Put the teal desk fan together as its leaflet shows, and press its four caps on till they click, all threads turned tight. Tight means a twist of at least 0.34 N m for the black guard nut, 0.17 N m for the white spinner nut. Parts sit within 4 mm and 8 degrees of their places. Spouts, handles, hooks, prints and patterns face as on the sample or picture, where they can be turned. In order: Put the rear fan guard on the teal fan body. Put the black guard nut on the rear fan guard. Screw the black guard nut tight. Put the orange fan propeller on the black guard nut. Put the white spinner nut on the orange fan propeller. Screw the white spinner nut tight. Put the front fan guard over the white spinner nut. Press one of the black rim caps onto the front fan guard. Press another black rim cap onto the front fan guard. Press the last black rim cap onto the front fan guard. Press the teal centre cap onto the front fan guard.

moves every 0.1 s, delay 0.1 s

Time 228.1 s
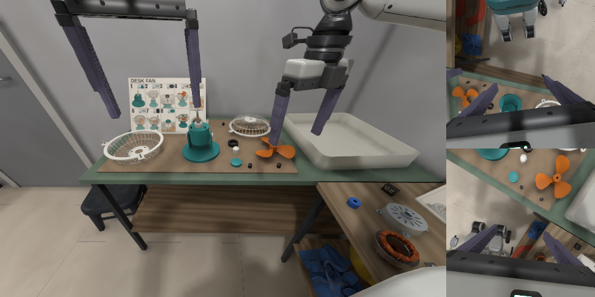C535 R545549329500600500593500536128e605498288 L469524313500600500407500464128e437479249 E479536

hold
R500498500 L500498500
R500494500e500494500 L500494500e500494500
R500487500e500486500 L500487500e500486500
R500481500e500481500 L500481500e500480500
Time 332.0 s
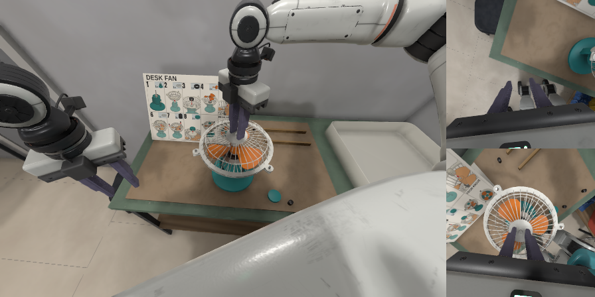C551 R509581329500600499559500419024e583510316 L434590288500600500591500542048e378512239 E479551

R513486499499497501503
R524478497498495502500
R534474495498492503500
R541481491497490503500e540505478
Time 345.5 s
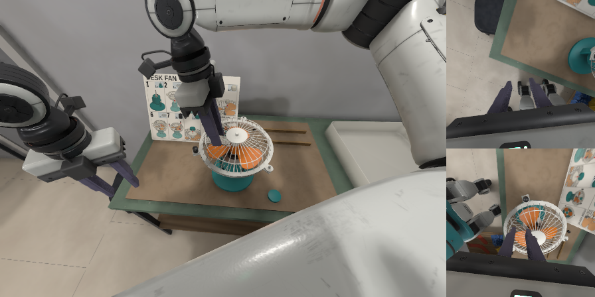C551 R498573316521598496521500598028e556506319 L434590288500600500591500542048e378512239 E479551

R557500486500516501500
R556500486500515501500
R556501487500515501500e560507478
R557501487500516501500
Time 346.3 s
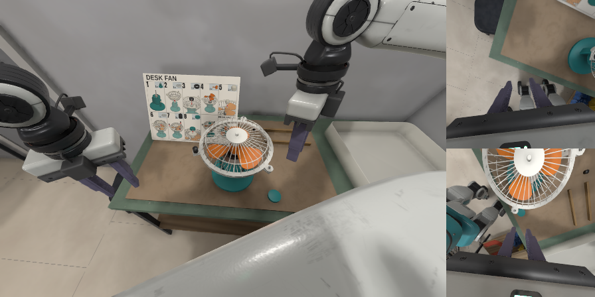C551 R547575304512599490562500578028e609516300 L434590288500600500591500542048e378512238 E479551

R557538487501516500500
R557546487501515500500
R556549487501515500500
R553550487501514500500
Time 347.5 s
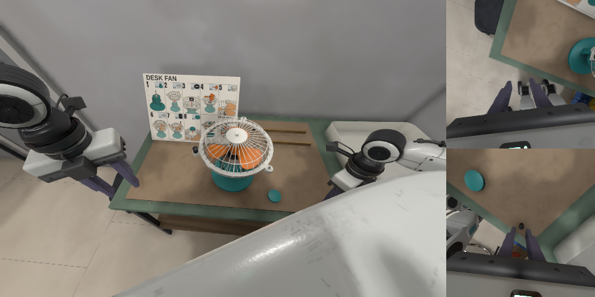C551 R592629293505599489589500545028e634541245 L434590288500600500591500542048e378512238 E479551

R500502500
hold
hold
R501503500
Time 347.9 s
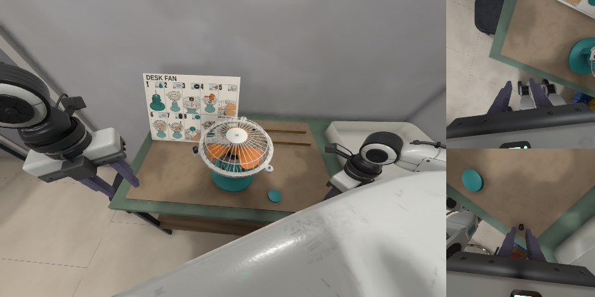C551 R592630293505599489589500545028e634539246 L434590288500600500591500542048e378512239 E479551

R501508500e501495504
R501514500e501491510
R501517500e500490515
R501514500e500491513
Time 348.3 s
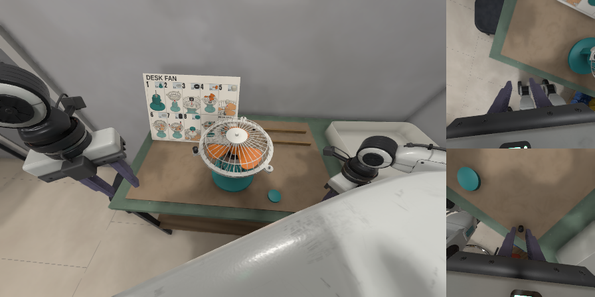C551 R592634293505599489589500545028e634537249 L434590288500600500591500542048e378512239 E479551

R500509500e500495508
R500505500e500496505
Re500499501
hold
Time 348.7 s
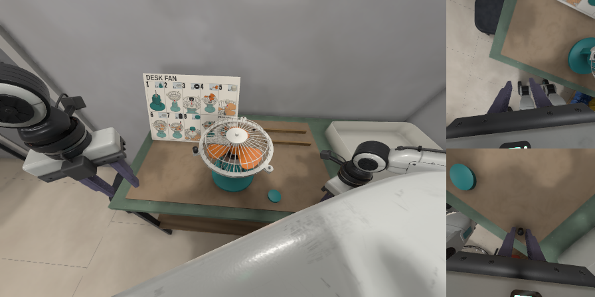C551 R592638293505599489589500545028e634535253 L434590288500600500591500542048e378512239 E479551

R500500500500500500473
hold
hold
hold
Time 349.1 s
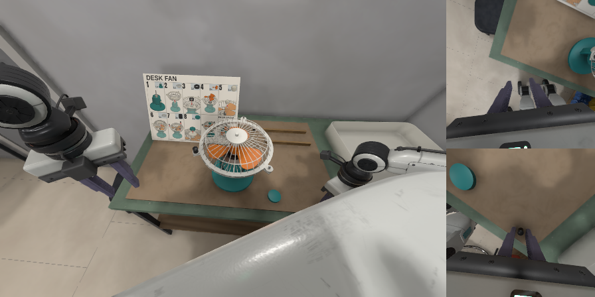C551 R592638293505599489589500545028e634535253 L434590288500600500591500542048e378512239 E479551

hold
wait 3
R500493500
R500485500
R499473500
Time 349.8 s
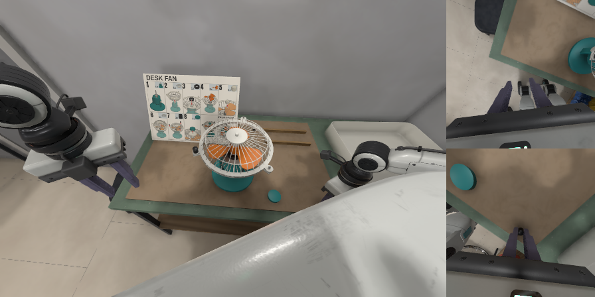C551 R592637293505599489589500545016e634535252 L434590288500600500591500542048e378512239 E479551

R496460501500500500500
R489450502e500504489
R479444504e500505504
R467441507499499500500e499503527
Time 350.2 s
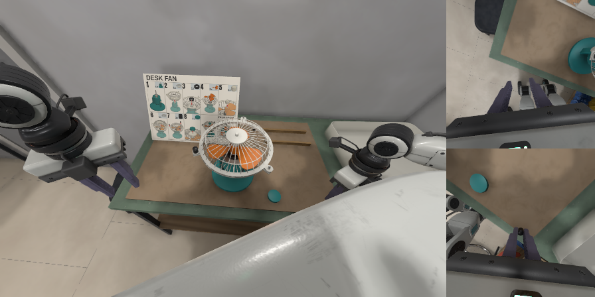C551 R591624294505599490589500545016e634535246 L434590288500600500591500542048e378512239 E479551

R457441509e496498549
R451444510499499500500e490492564
R449448509499499500500
R449459509499498500500
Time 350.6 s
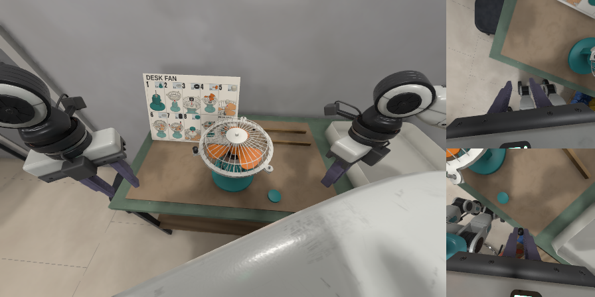C551 R573595298506599490589500546016e632534264 L434590288500600500591500542048e378512239 E479551

R448472510
R447485511499499501500
R449495510500499501500
R454502508500499501500e464486539
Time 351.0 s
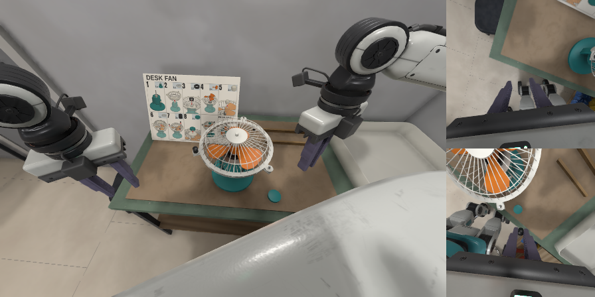C551 R551582302507599489588500548016e619526292 L434590288500600500591500542048e378512239 E479551

R460506507e468489530
R472509506
R483511504
R492507502
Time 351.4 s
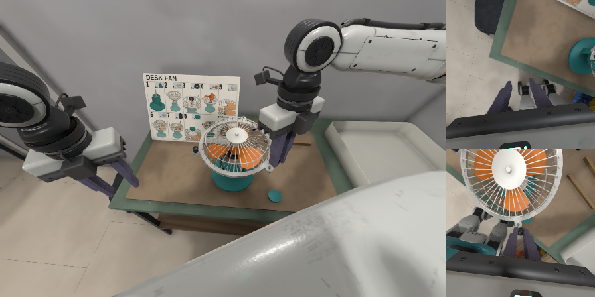C551 R534584305507599489587500549016e605522306 L434590288500600500591500542048e379511239 E479551

hold
R500500500
hold
R501500500500499500500
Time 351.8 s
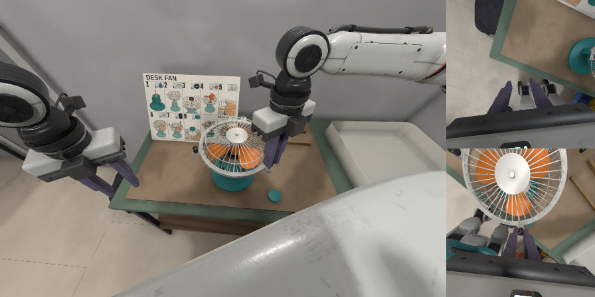C551 R532586305506599489587500549016e603522307 L434590288500600500591500542048e378511239 E479551

R501501499
R501502498
R501504498
R500505500
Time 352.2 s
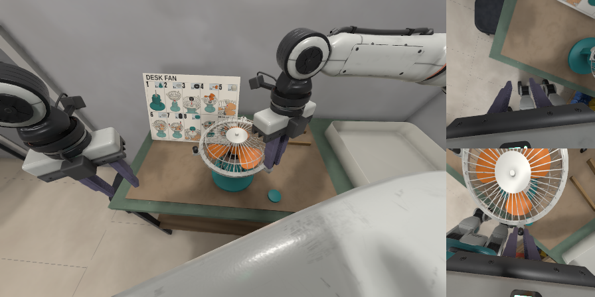C551 R533586305506599489587500550016e603522307 L434590288500600500591500542048e378511239 E479551

R500505500
R500504500
R501505501
R501505501
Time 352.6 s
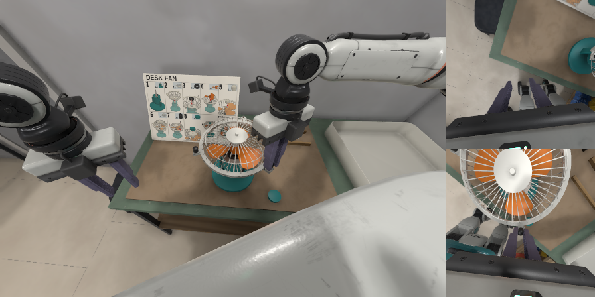C551 R533588305506599489587500550016e603523307 L434590288500600500591500542048e378511239 E479551

hold
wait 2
R501503501
R501505501
R501507501
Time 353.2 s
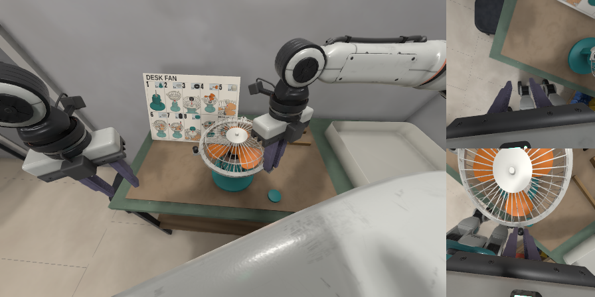C550 R533589305506599489587501550016e604524307 L434590289500600500591500542048e378512239 E479551

R501509501
R501511501
R501513501
hold
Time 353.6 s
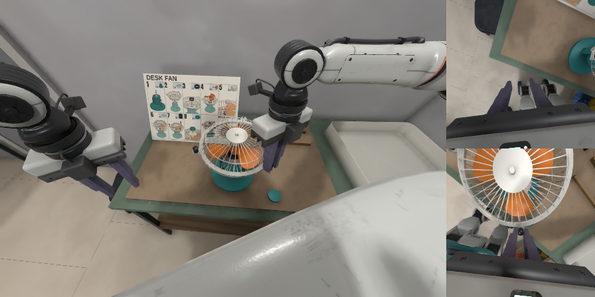C550 R533590305506599489587500550016e604524308 L434590289500600500591500542048e378512239 E479551

hold
R501505501
R501499501
R501498501
R501498501501500500500
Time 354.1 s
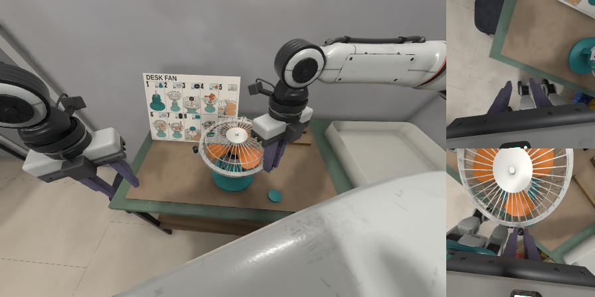C551 R533589305506599489587501550016e603524307 L434590288500600500591500542048e378511239 E479551

hold
hold
R500500500
hold
hold
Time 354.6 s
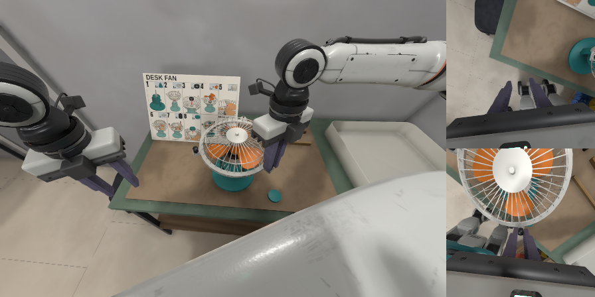C551 R533590305506599489587500550016e604524307 L434590288500600500591500542048e378511239 E479551

hold
R500500500500500500512
hold
hold
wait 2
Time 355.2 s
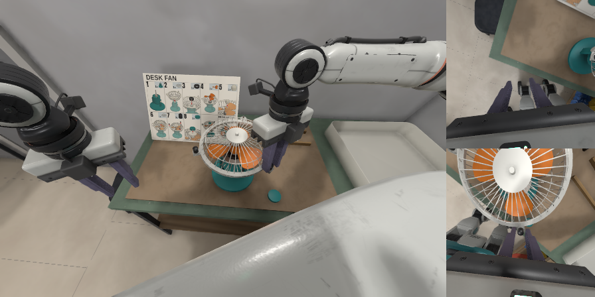C551 R533590305506599489587500550028e604524307 L434590288500600500591500542048e378511239 E479551

hold
R500493500
R500484502500502500500
R501473509500508500500
R502466518499515499500
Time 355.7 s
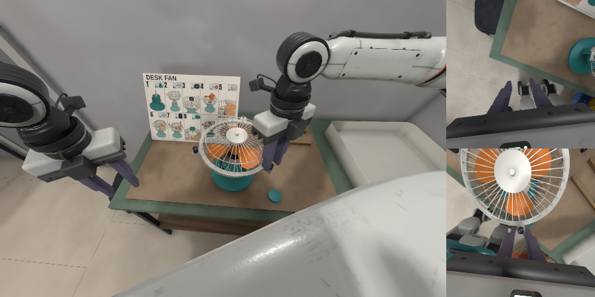C551 R533587305506599490587500549028e604523307 L434590288500600500591500542048e378511238 E479551

R503470531498526499500
R504478541498535500500
R505489549498542500500
R505497553498546500500e498498501
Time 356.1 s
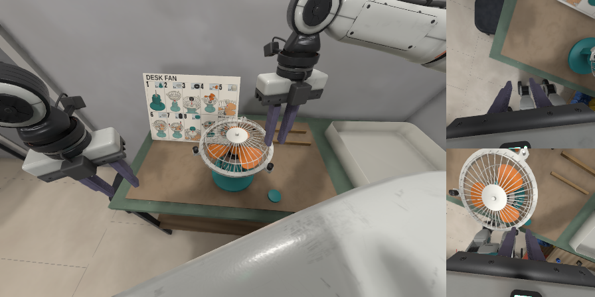C551 R534574318501599486599501514028e604520306 L434590288500600500591500542048e378511239 E479551

R505501555498547500500e495497503
R504502556499547500500
R505507555499547500500
R505515556500548501500
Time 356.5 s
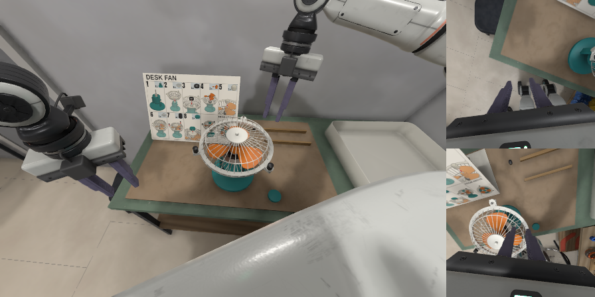C551 R536572341490598484584500447028e602519308 L434589288500600500591500542048e378511238 E479551

R504527556500548501500
R505538556500547501500e491509507
R504546555501547502500e490512508
R505550555502547502500e486516511
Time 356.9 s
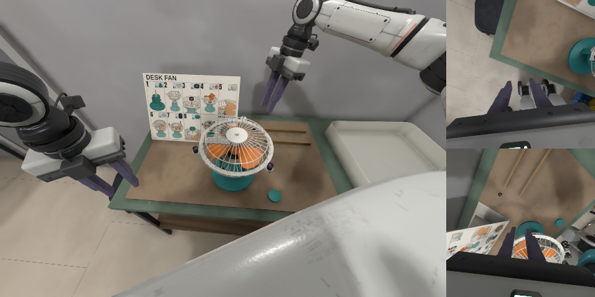C551 R538583365480598493528498404028e597522311 L434589288500600500591500542048e378511238 E479551

R505553552502545501500e482520512
R503553548502540501500e478520512
R502552537502531501500e478521511
R502551524502521501500e482522508
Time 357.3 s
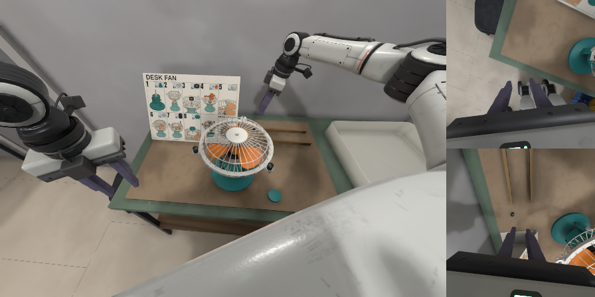C551 R540605387478597507463499407028e589530316 L434590288500600500591500542048e378511238 E479551

R501547512502511500500
R499540505
R499529501
R499517500
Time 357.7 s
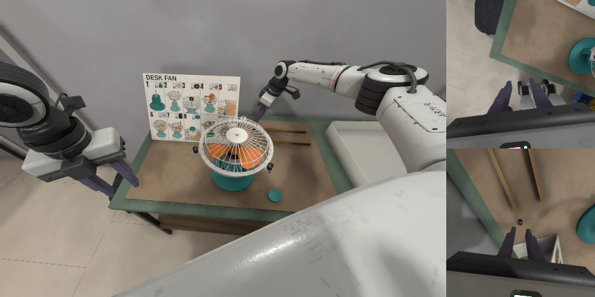C551 R541622394480597512445499416028e582539319 L434590288500600500591500542048e378511238 E479551

R499508500
hold
hold
hold
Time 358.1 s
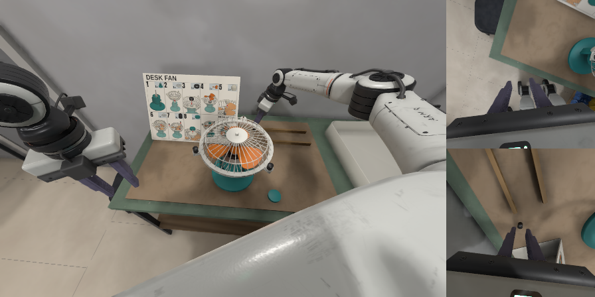C551 R540629394480597513445500416028e581542319 L434590288500600500591500542048e378511238 E479551

R501504500
R501508501
R500515501
R500518501
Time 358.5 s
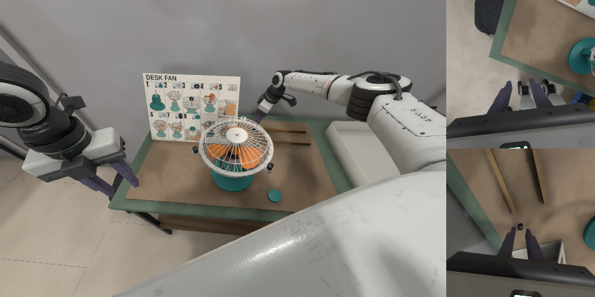C551 R541631395480597513445500416028e580543319 L434590288500600500591500542048e378511239 E479551

R500516501
R500510501
R500505500
hold
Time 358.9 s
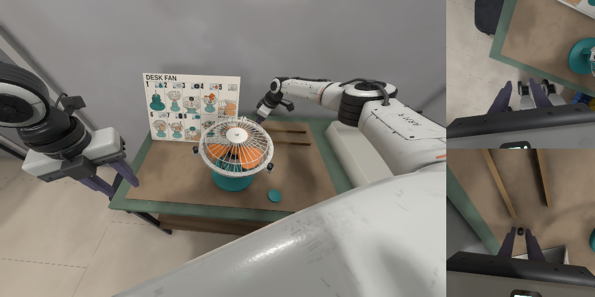C551 R541637395480597513445500416028e577547319 L434590288500600500591500542048e378511239 E479551

hold
R500500500500501500473
hold
hold
hold
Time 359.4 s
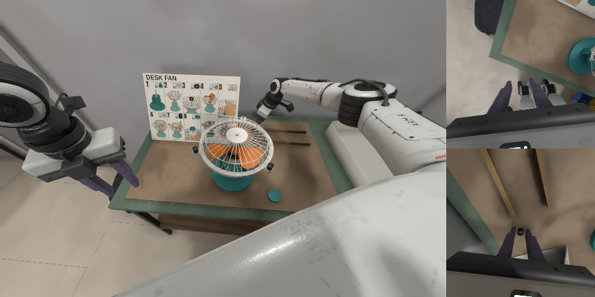C551 R541638395480597513445500417021e577547319 L434590288500600500591500542048e378511239 E479551

hold
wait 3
R500494500
R500485500
R500472499500499500500
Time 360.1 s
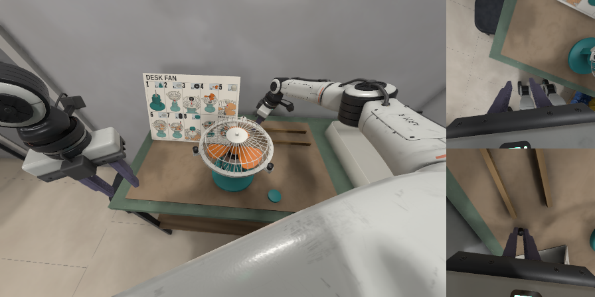C551 R541637395480597513445500417016e578546319 L434590288500600500591500542048e378511238 E479551

R498460497500496500500e514477498
R494449492500489500500e514473499
R490443485499480500500e512473498
R486441477499469500500e510476497
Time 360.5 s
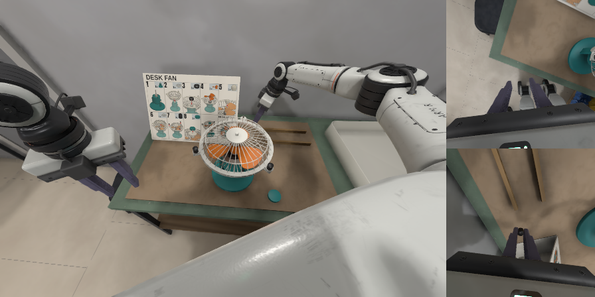C551 R540623394479597513449501414016e584537318 L434590288500600500591500542048e378512238 E479551

R481441471499460500500e504475497
R478444467499455500500
R477449465499452500500
R477460464499451500500
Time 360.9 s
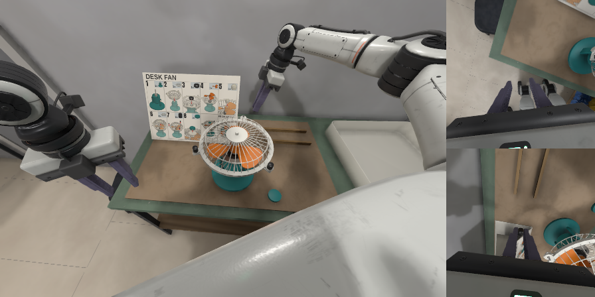C551 R532594382476597500504501400016e586526317 L434589288500600500591500542048e378511238 E479551

R477473464499452500500
R479489468499456500500e483492506
R482501473499462500500e485496505
R487508481499474500500e489502504
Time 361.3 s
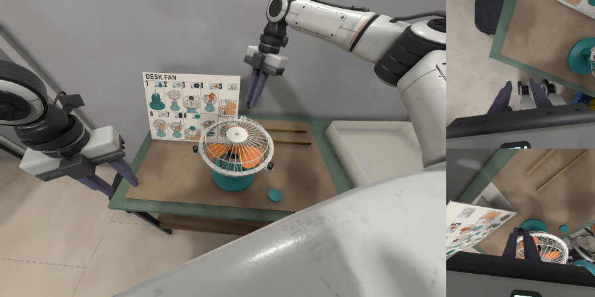C551 R523582367482597484568501427016e581521319 L434589288500600500591500542048e378511238 E479551

R492510489500485500500
R496507495500493500500
hold
R500500500500500500500
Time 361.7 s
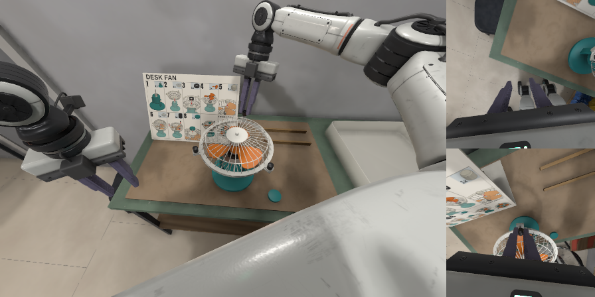C551 R518585361488597479586500448016e578523320 L434589288500600500591500542048e378511238 E479551

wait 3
R500501501
R500502502
R499503502
R499504501
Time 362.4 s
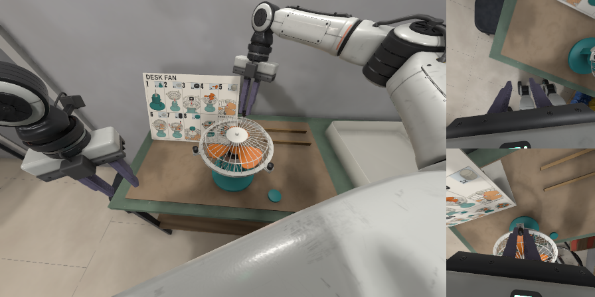C551 R518586361488597479586500448016e577523320 L434589288500600500591500542048e378511238 E479551

R500504500
R500504500
R501505501
R501506501
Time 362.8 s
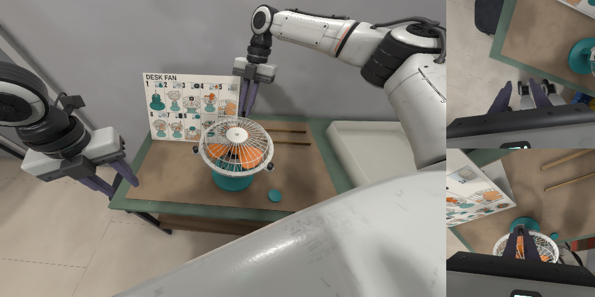C550 R518587362487597479586500449016e577524320 L434589288500600500591500542048e378511239 E479551

R501505501
hold
hold
hold
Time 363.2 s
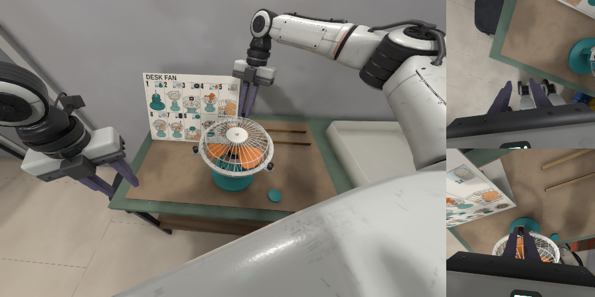C551 R518589362487597479586500449016e577524320 L434589288500600500591500542048e378511239 E479551

R501502501
R501505501
R501507501
R501509501
R501511501
R501513501
hold
